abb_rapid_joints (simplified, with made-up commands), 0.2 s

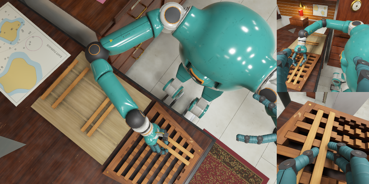R joints 102 52 -73 105 -79 49 -135, 469 64 824, -7 65 -76, 92 33 20, 14, tips 0 -16 145, 12 18 147, -12 12 147. L joints 48 66 55 137 -42 87 -85, 267 204 1128, 19 -91 -38, -98 -21 3, 126, tips 0 75 145, 12 -74 147, -12 -74 147. Torso joints 361. Base. Camera 601 21 1836, -23 -19 -95, -64 77 0
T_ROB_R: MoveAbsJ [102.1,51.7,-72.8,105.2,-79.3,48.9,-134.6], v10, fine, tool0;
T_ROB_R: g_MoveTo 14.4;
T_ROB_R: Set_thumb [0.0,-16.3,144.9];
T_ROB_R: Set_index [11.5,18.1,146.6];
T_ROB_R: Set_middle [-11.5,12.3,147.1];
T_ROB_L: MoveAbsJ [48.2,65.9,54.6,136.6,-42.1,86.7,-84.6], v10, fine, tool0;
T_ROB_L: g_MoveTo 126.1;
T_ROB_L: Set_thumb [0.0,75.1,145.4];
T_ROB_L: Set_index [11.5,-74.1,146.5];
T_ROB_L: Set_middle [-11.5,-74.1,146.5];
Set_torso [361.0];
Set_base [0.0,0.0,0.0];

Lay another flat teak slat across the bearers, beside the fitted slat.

T_ROB_R: MoveAbsJ [102.1,51.8,-72.8,105.2,-79.2,49.0,-134.7], v10, fine, tool0;
T_ROB_R: g_MoveTo 14.1;
T_ROB_R: Set_thumb [0.0,-16.1,146.1];
T_ROB_R: Set_index [11.5,18.0,146.6];
Set_base [0.2,0.0,0.0];
